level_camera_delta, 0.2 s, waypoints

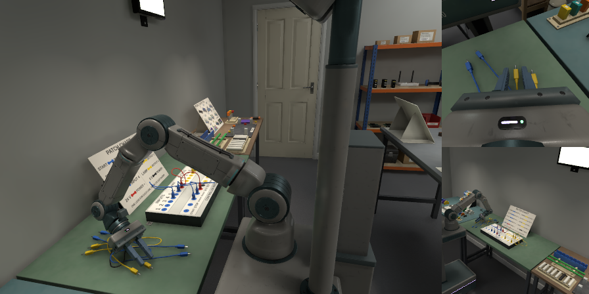R -273 609 698, 67 59 -45, -56 0 -83, 27. Base. Camera 639, -1 32 95, 100 5 0

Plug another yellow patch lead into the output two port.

R500505499500501500500 B500500500
